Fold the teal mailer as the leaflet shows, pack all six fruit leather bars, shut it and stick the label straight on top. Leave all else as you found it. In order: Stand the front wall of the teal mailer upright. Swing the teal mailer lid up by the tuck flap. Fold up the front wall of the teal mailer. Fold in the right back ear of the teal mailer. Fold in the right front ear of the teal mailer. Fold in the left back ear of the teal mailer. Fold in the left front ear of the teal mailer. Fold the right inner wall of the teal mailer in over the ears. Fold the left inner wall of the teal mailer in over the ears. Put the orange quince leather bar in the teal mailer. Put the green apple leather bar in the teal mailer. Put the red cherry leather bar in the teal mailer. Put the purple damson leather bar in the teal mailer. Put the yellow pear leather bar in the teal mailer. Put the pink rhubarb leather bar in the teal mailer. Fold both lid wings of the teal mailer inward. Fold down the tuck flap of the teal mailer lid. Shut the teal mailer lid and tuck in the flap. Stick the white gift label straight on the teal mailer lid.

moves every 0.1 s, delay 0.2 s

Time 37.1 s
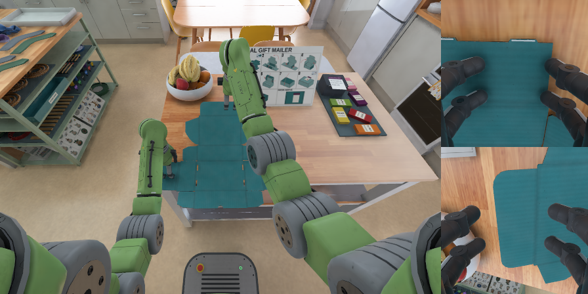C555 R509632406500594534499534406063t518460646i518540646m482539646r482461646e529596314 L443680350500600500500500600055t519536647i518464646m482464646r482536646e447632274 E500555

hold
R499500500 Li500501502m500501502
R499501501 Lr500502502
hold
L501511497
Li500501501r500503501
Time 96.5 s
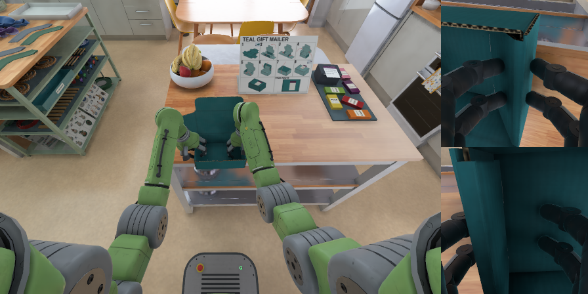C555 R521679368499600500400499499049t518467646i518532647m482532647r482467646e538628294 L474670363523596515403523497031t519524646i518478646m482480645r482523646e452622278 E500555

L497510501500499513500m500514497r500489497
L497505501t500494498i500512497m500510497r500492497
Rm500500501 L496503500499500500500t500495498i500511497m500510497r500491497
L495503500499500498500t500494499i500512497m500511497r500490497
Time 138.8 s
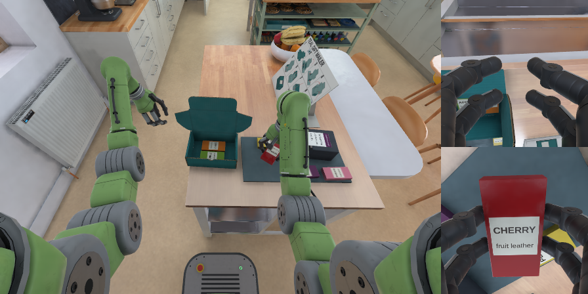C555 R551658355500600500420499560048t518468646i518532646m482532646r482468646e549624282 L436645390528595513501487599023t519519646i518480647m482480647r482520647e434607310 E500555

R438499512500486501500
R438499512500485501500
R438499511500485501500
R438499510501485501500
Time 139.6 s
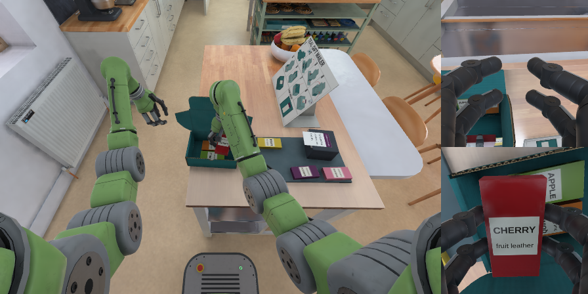C555 R502657365501600499403501525048t518468646i518532646m482532646r482468646e528618296 L436645390528595513501486599023t519519646i518480647m482480647r482520647e434607309 E500555

R471520506501493501500
R487530504
R498535502502499502500
R503530500
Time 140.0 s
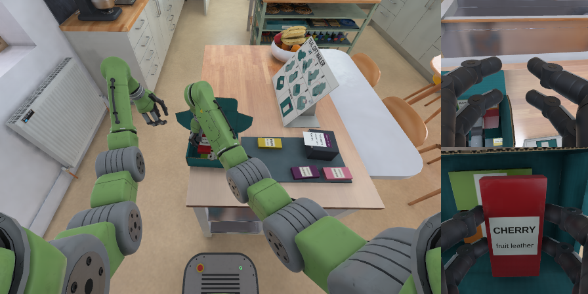C555 R482663369501600499400501508048t518468646i518532646m482532646r482468646e518614302 L436645390528595513501486599023t519519646i518480647m482480647r482520647e435607309 E500555

R503521499t500513497i500480495m500481495r500519495
R502510499t500504499i500493499m500493499r500507499
R501503499t500499500i500501500m500501500r500499500
Rt500499500i500501500m500501500r500499500
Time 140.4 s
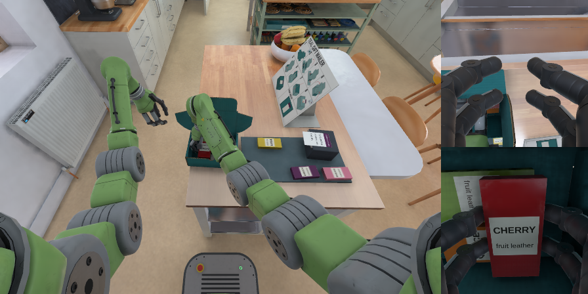C555 R481675370500600500400500508048t518468646i518532646m482532646r482468646e517617302 L436645390528595513501486599023t519519646i518480647m482480647r482520647e434607309 E500555

Rt500499500i500502500m500502500r500499500
Rt500498500i500502500m500502500r500498500
Rt500496500i500504500m500504500r500496500
Ri500503500m500503500r500497500
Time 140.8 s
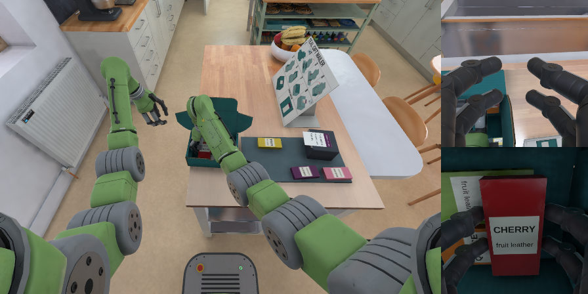C555 R481675370500600500400500508053t518466646i518535647m482535646r482466647e518617301 L436645390528595513501487599023t519519646i518480647m482480647r482520647e435607309 E500555

Rt500498500
Rr500499500
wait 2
R501484498
R503469497
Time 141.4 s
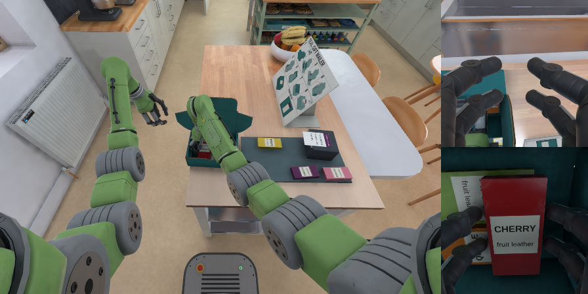C555 R481675370500600500400500508059t518462646i518538647m482538646r482463647e518617301 L436645390528595513501486599023t519519646i518480647m482480647r482520647e434607309 E500555

R509460495500503500500
R518460493500506500500
R537474489499513500500
R555490485499521500500t500499500i500501500m500501500r500499500
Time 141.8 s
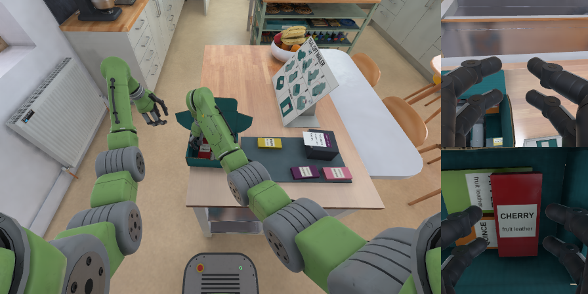C555 R483664369500600501400499509059t518462646i518538647m482538646r482462646e518616301 L436645390528595513501487599023t519519646i518480647m482480647r482520647e435607309 E500555

R564498483499524499500
R566499483499524499500
R566499483499524500500
R565500483499525500500r500499500
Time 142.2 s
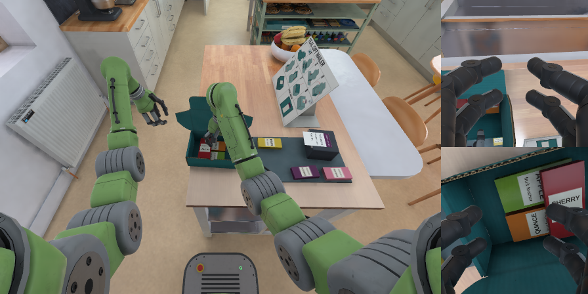C555 R499658365499600501405499531060t518462646i518538647m482538646r482462646e529621295 L436645390528595513501487599023t519519646i518480647m482480647r482520647e435607310 E500555

R565499483498525499500
R565499483498524499500
R565500483499524499500
R565500482499525499500t500499500i500501500m500501500
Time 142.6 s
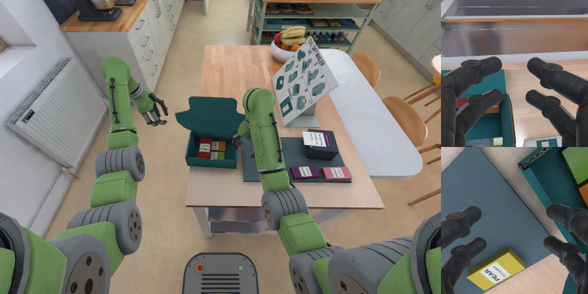C555 R529657357499600501424499565061t518461646i518538647m482538646r482461646e541623286 L436645390528595513501487599023t519519646i518480647m482480647r482520647e434607310 E500555

R565499483499525499500
R565499483499525499500
R565500482500524499500
R563501483500524499500r500499500
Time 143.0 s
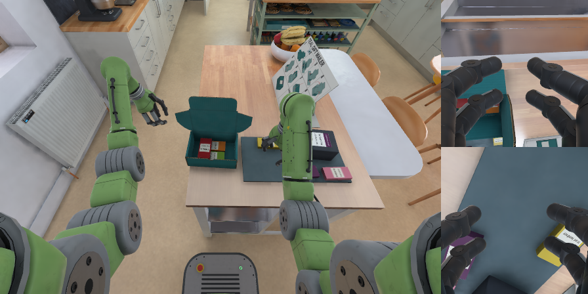C555 R557657350499600500452499588062t518461646i518539646m482539646r482461646e551623278 L436645390528595513501487599023t519519646i518480647m482480647r482520647e434607310 E500555

R554506485499521499500
R542513488499516499500
R524522493500509499500
R509525497
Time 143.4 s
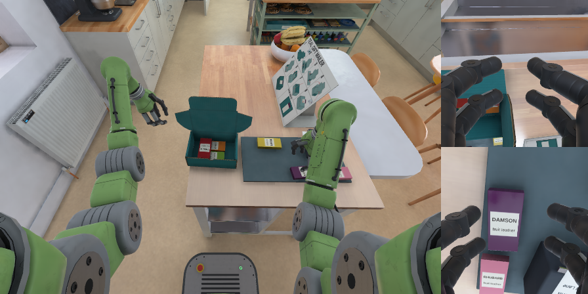C555 R580657345499600501481499598062t518461646i518539646m482539646r482461646e558623276 L436645390528595513501486599023t519519646i518480647m482480647r482520647e434607310 E500555

R501516498
R499505498
hold
hold
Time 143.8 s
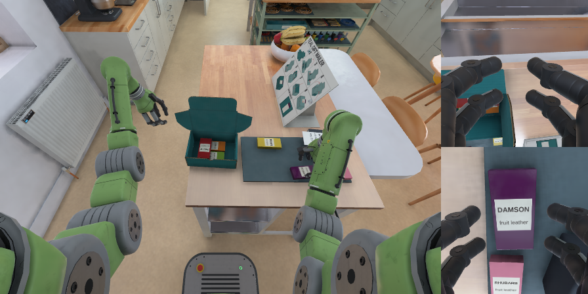C555 R588667342499600500492500600062t518461646i518539646m482539646r482461646e560630275 L435645390528595513501487599023t519519646i518480647m482480647r482520647e434607310 E500555

hold
hold
R500500500
hold
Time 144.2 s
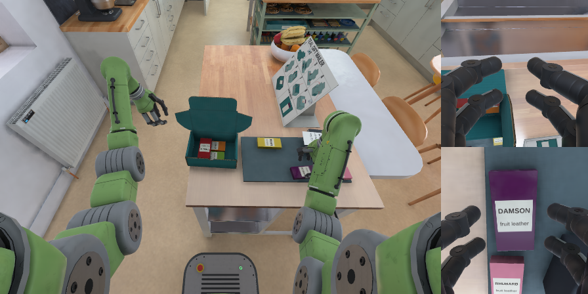C555 R588667342500600500492500600062t518461646i518539646m482539646r482461646e560630275 L436645390528595513501486599023t519519646i518480647m482480647r482520647e434607310 E500555

hold
hold
R500510497
R500521497e498509497
R500524498e498507495
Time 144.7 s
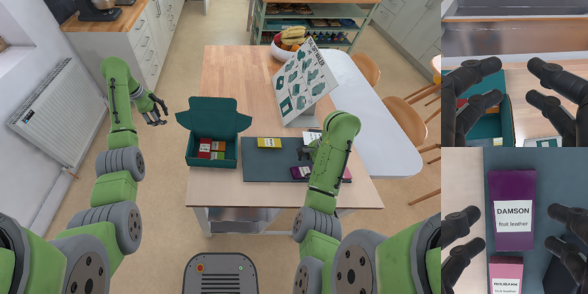C555 R588667342500600500492500600062t518461646i518539646m482539646r482461646e560630275 L436645390528595513501487599023t519519646i518480647m482480647r482520647e434607310 E500555

R500521499e499508497 Le500498501
R500514499
hold
hold
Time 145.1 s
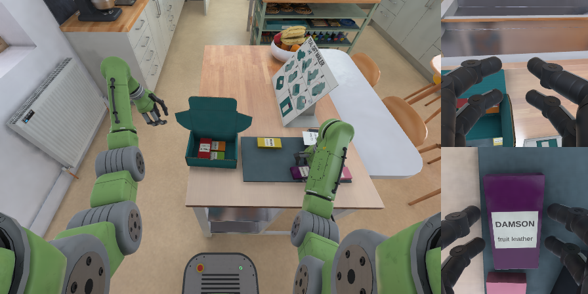C555 R588677342500600500492500600062t518461646i518539646m482539646r482461646e559634273 L436645390528595513501486599023t519519646i518480647m482480647r482520647e434607310 E500555

R499499498
Rt500503500i500497500m500497500r500503500
Rt500505500i500495500m500495500r500505500
hold
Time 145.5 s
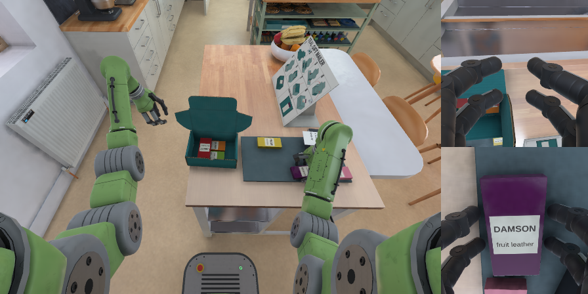C555 R588678342500600500492500600062t518461646i518539646m482539646r482461646e559634273 L436645390528595513501486599023t519519646i518480647m482480647r482520647e434606310 E500555

Rt500505500i500495500m500495500r500505500
Rt500505500i500495500m500495500r500505500
Rt500501500i500497500m500498500r500502500
Rt500509498i500486497m500487497r500513497
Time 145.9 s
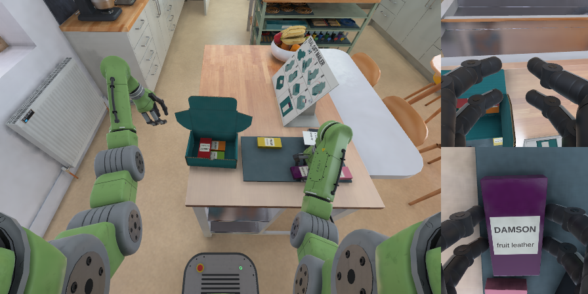C555 R588677342500600500492500600053t518466646i518535647m482535646r482465646e559634273 L436645390528595513501487599023t519519646i518480647m482480647r482520647e434606310 E500555

Rt500517495i500475493m500475493r500524493
R500497499t500521494i500470490m500470491r500530491
R500484499
R500470499
R500464499
R500467499
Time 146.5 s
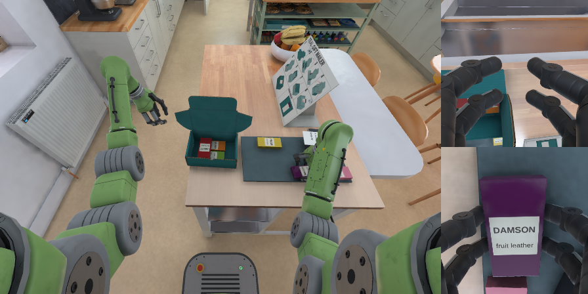C555 R588677342500600500492500600048t518468646i518532646m482532646r482468646e559634273 L436645390528595513501487599023t519519646i518480647m482480647r482520647e434606310 E500555

R500479499e501480503 Le500500501
R500492499
hold
hold
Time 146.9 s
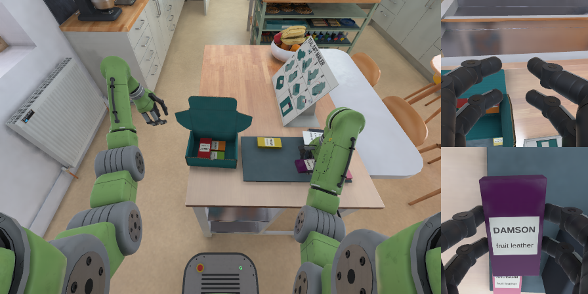C555 R588663342500600501492499600048t518468646i518532646m482532646r482468646e560626274 L436645390528595513501487599023t519519646i518480647m482480647r482520647e434607310 E500555

R496487500500498500500
R488477502500495500500
R469480508500486500500
R449490513500477500500
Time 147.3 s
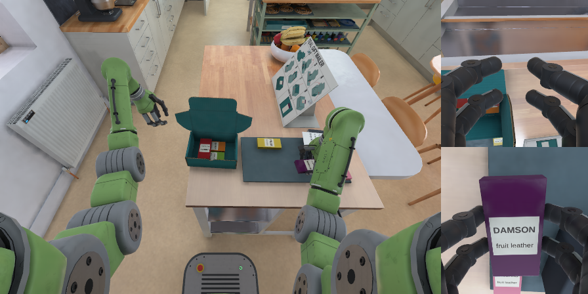C555 R587662342500600500491500600048t518468646i518532646m482532646r482468646e560625274 L435646390528595513501487599023t519519646i518480647m482480647r482520647e434608310 E500555

R439496516500473500500
R437499517500472500500
R437499518500471501500
R437499517500471501500
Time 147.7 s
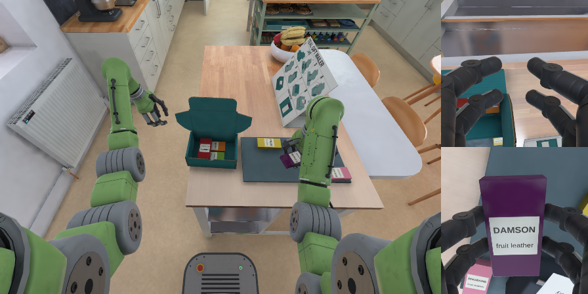C555 R569657348500600500463500593048t518468646i518532646m482532646r482468646e554621277 L436646390528595513501486599023t519519646i518480647m482480647r482520647e434608310 E500555

R437499517500471501500
R437499517501471501500
R437499517501472501500
R437499517501472501500
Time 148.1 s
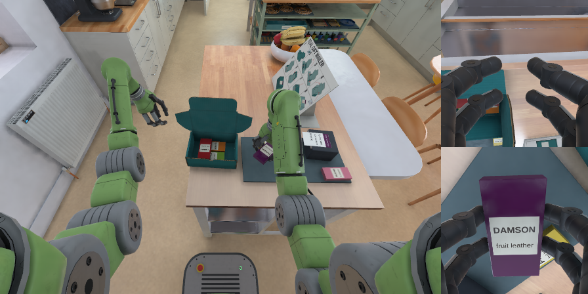C555 R542657355501600499427501569048t518468646i518532646m482532646r482468646e545619283 L436646390528595513501487599023t519519646i518480647m482480647r482520647e434608310 E500555

R437499517501471501500
R440500516501472501500
R451508514501477501500
R466518510501484501500
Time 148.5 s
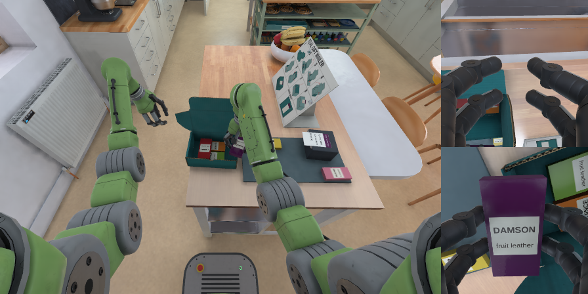C555 R515657363501600499405501532048t518468646i518532646m482532646r482468646e534616292 L436646390528595513501486599023t519519646i518480647m482480647r482520647e434608310 E500555

R484529506501492501500
R497535503
R502531501
R503522500t500515496i500478494m500478494r500522494
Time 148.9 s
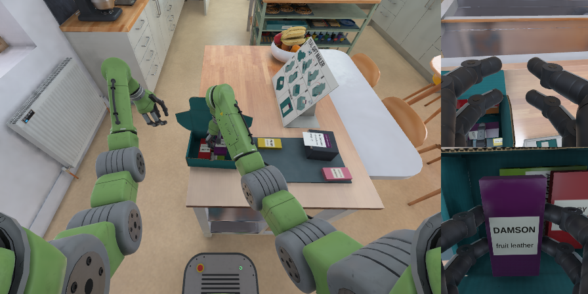C555 R499665368501600499400501507048t518468646i518532646m482532646r482468646e527616298 L436646390528595513501486599023t519519646i518480647m482480647r482520647e435608309 E500555

R502510500t500505499i500492499m500492499r500508499
R502503499t500499500i500501500m500501500r500499500
Rt500499500i500501500m500501500r500499500
Rt500499500i500502500m500502500r500499500
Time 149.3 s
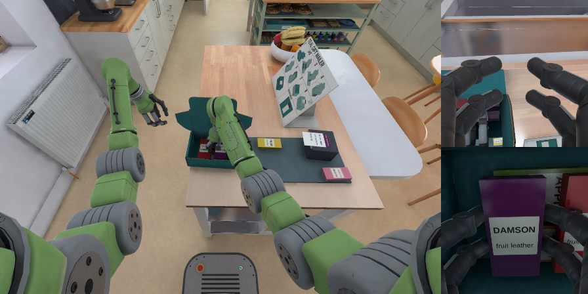C555 R499675369500600500400501508049t518468646i518532646m482532646r482468646e527620297 L436646390528595513501486599023t519519646i518480647m482480647r482520647e434608309 E500555

Rt500498500i500502500m500502500r500499500
Rt500497500i500503500m500503500r500497500
Ri500503500m500503500
Ri500503500
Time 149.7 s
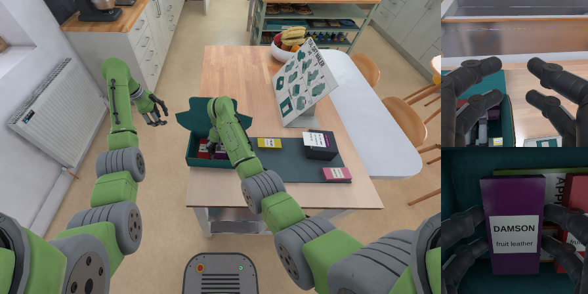C555 R499675369500600500400500508053t518466646i518534646m482534646r482466646e527620297 L436646390528595513501486599023t519519646i518480647m482480647r482520647e434608310 E500555

Ri500502500
Ri500501500
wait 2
R501483498
R501467498t500499500i500501500m500501500r500499500
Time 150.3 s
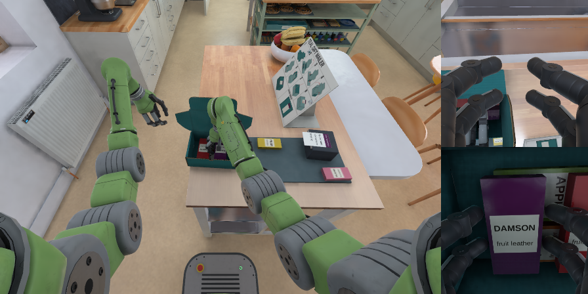C555 R499675369500600500400500508058t518463646i518537646m482537646r482463646e527620297 L436646390528595513501486599023t519519646i518480647m482480647r482520647e434608310 E500555

R503461498m500501500
R507465497500500500500t500497500i500503500m500503500r500497500
R514476497501500500500t500497500i500504500m500504500r500496500
R521488497i500503500m500503500r500497500
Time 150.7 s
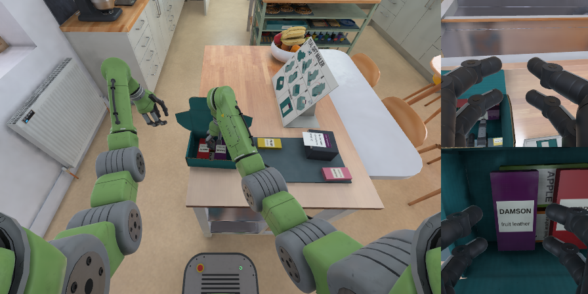C555 R500665369500600501400500508059t518462646i518537646m482537646r482463646e527617297 L436646390528595513501487599023t519519646i518480647m482480647r482520647e434608309 E500555

R525496497501499500500t500495500i500505500m500505500r500495500
R526498498502499500500t500497500i500502500m500502500r500497500
R526499498502500499500t500494500i500506500m500506500r500494500
R525499498502500499500t500498500i500502500m500502500r500498500
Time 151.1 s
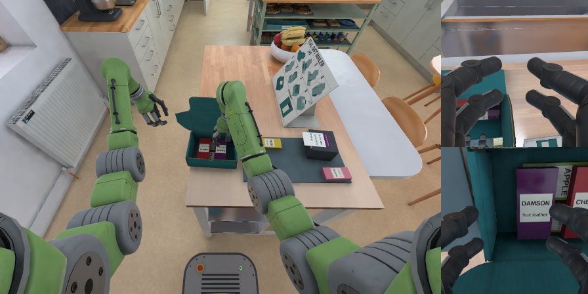C555 R508658368499600503400499507068t518458646i518542646m482542646r482458646e531616295 L436646390528595513501487599023t519519646i518480647m482480647r482520647e434608310 E500555

R525499498502500500500t500494500i500507500m500507500r500494500
R525498498502500500500t500498500i500502500m500502500r500498500
R525499498502500499500t500494500i500507500m500507500r500493500
R525499498502500499500t500499500i500502500m500502500r500498500
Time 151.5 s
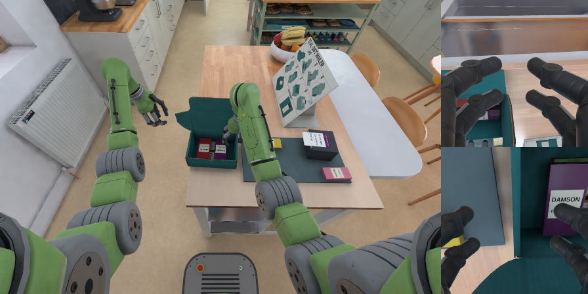C555 R517658368500600506400499507075t518454646i518545646m482545646r482455646e536618292 L436646390528595513501487599023t519519646i518480647m482480647r482520647e434608310 E500555

R525499499502500500500t500494500i500507500m500507500r500493500
R526499499502499500500t500499500i500501500m500501500r500499500
R525498499502499499500t500494500i500506500m500506500r500493500
R525498499502500499500t500499500i500501500m500501500r500499500
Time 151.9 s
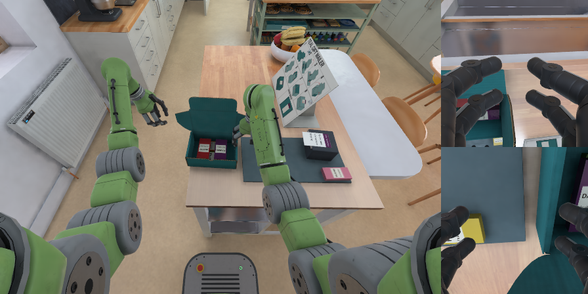C555 R529657368500600509400499507087t518448646i518552646m482552646r482448647e540620290 L436646390528595513501487599023t519519646i518480647m482480647r482520647e434608310 E500555

R525499500502500500500t500494500i500506500m500506500r500494500
R525499500502500500500t500499500i500501500m500501500r500499500
R525499502502500500500t500494500i500506500m500506500r500494500
R525499504503500499500t500499500i500501500m500501500r500499500
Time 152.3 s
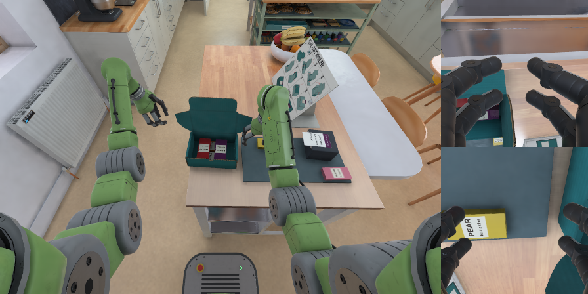C555 R540657368500599512400499506095t518444646i518556647m482556647r482444647e544621288 L436646390528595513501486599023t519519646i518480647m482480647r482520647e434608310 E500555

R524499507t500494500i500506500m500506500r500494500
R523499512502500500500t500499500i500501500m500501500r500499500
R521504520502500500500t500494500i500507500m500506500r500494500
R519511525t500493500i500508500m500508500r500492500
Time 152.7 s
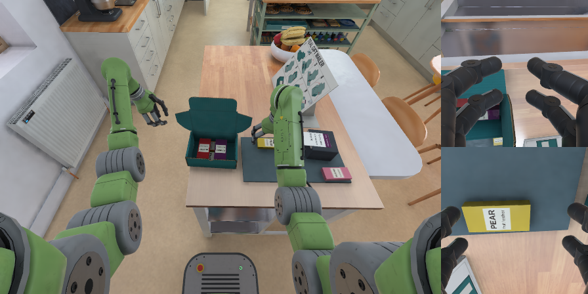C555 R550657371501599515400500506104t518440647i518560647m482560647r482440647e548622288 L436646390528595513501486599023t519519646i518480647m482480647r482520647e434608310 E500555

R512521518502500500500r500493500
R505526506
R501519499
hold
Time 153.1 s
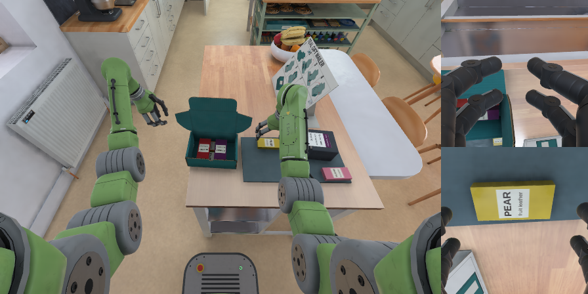C555 R557662379500599516400500506118t518433646i518567647m482567647r482433647e551621294 L436646390528595513501486599023t519519646i518480647m482480647r482520647e434608309 E500555

hold
hold
R500511500
R500523500
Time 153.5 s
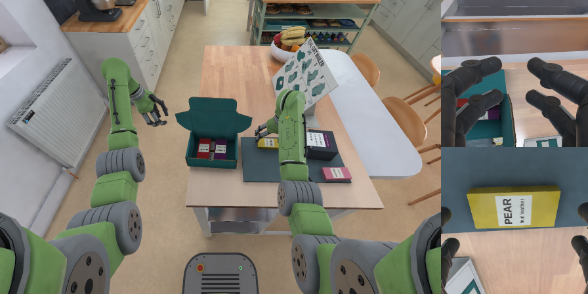C555 R557667379501598518400500506120t518432646i518568647m482568647r482432647e551624293 L436646390528595513501486599023t519519646i518480647m482480647r482520647e434608310 E500555

R500527499
R500522498
R500513498
hold
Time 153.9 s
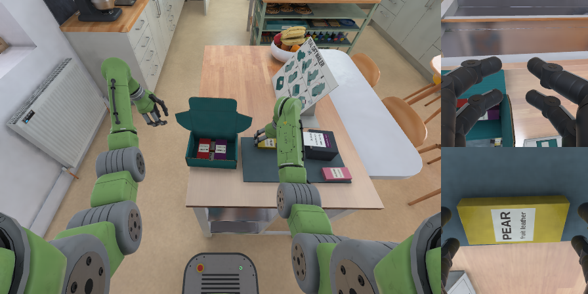C555 R557676379501598517400500506120t518432646i518568647m482568647r482432647e551626292 L436646390528595513501487599023t519519646i518480647m482480647r482520647e434608309 E500555

hold
Rt501504500i500497500m500497500r500502500
Rt501506500i500492500m500492500r500508500
Ri500495500m500495500r500504500
Rt500503500i500495500m500495500r500504500
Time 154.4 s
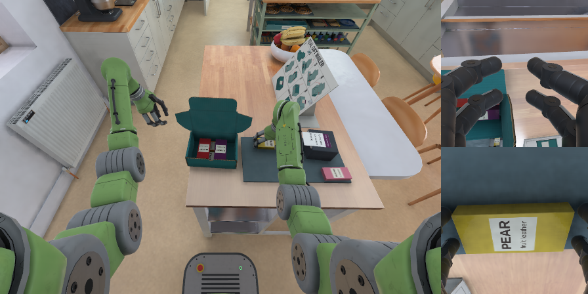C555 R557678379501598518400500506120t518432646i518568647m482568647r482432647e551627292 L436646390528595513501486599023t519519646i518480647m482480647r482520647e434608310 E500555

Ri500496500m500496500r500499500
Rt500502501i500493501m500492501r500507501
Rt500511502i500480502m500480502r500521502
Rt500521503i500469501m500469501r500535501
R501497499t500523502i500467500m500467500r500536500
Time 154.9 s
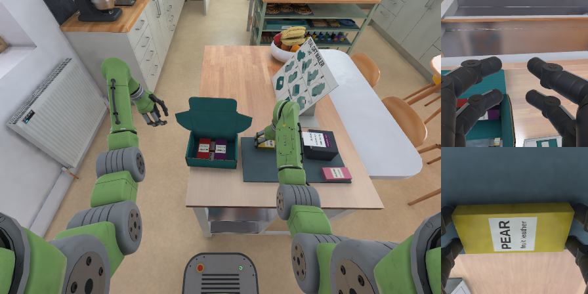C555 R557678379501598518400500506107t519437647i518560647m482560647r482438647e551627291 L436646390528595513501486599023t519519646i518480647m482480647r482520647e434608310 E500555

R501485499m500467500
R501471499500500500500i500467500
R500464499
R500466499
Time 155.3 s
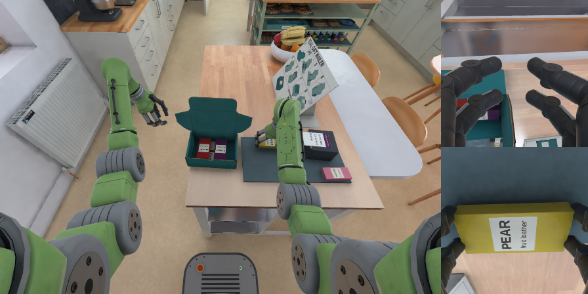C555 R557674379501598518400500506104t519439647i518559647m482559647r482439647e551627292 L436646390528595513501487599023t519519646i518480647m482480647r482520647e434608309 E500555

R500478499
R500491499
hold
hold
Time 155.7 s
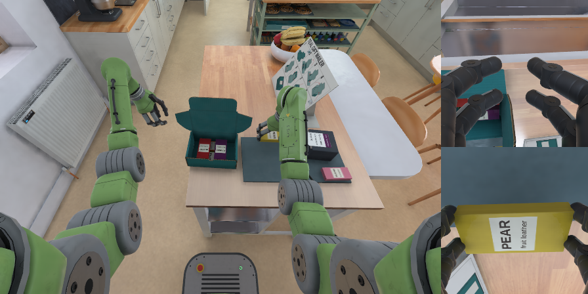C555 R557663379501598518400500506104t519439647i518559647m482559647r482439647e551623294 L436646390528595513501486599023t519519646i518480647m482480647r482520647e434608310 E500555

R499487496
R496477491
R487480475
R476490461e490505471 Le500500502
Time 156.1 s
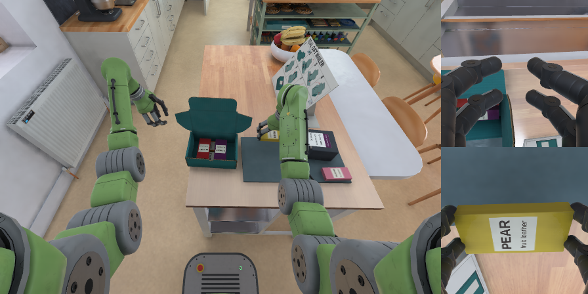C555 R557662379501598517400500506104t519439647i518559647m482559647r482439647e551622293 L436646390528595513501487599023t519519646i518480647m482480647r482520647e434608309 E500555

R461496466
R449498480
R441501493499501500500
R437501502
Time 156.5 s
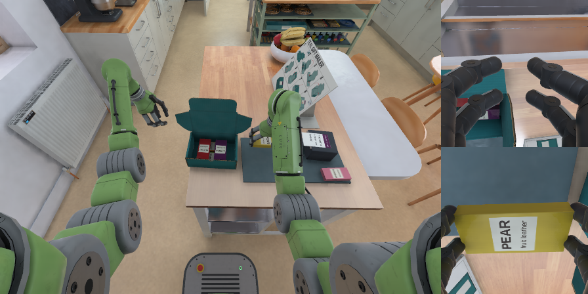C555 R544657367501598518400500506104t519439647i518559647m482559647r482439647e547624284 L436647390528595513501486599023t519519646i518480647m482480647r482520647e434609310 E500555

R438501506
R439499507
R440499508500500501500
R442499509
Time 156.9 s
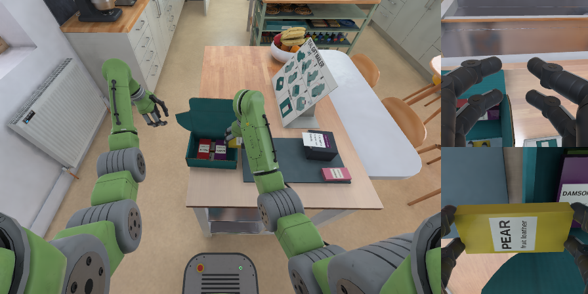C555 R518658367502599517400501507104t519439647i518559647m482559647r482439647e537624286 L436647390528595513501487599023t519519646i518480647m482480647r482520647e434609310 E500555

R450503510501501501500
R461510511
R479520511
R494527511
